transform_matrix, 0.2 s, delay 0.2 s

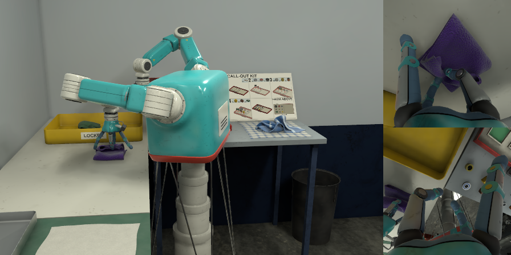R 319 -275 159, -1 0 -100, -100 -5 1, 26, tips 0 -20 123, 92 0 112, 0 19 124, -96 0 108. L 373 -29 40, 0 1 -100, -27 96 1, 4, tips 0 -1 121, 81 0 120, 0 -18 120, -75 0 122. Base. Camera -384 1455 573, 25 -93 -26, -97 -26 0
right matrix: 0.047 -0.999 -0.012 0.319 -0.999 -0.047 0.002 -0.275 -0.002 0.012 -1.000 0.159; gripper: 0.026; thumb: 0.000 -0.020 0.123; index: 0.092 0.000 0.112; middle: 0.000 0.019 0.124; ring: -0.096 0.000 0.108
left matrix: -0.962 -0.272 0.003 0.373 -0.272 0.962 0.007 -0.029 -0.004 0.006 -1.000 0.040; gripper: 0.004; thumb: 0.000 -0.001 0.121; index: 0.081 0.000 0.120; middle: 0.000 -0.018 0.120; ring: -0.075 0.000 0.122
base: 0.000 0.000 0.000

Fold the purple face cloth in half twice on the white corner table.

right index: 0.096 0.000 0.108; middle: 0.000 0.020 0.124; ring: -0.096 0.000 0.109
left matrix: -0.962 -0.272 0.002 0.375 -0.272 0.962 0.007 -0.034 -0.004 0.006 -1.000 0.040; gripper: 0.000; thumb: 0.000 -0.009 0.112; index: 0.087 0.000 0.116; middle: 0.000 0.004 0.109; ring: -0.085 0.000 0.116
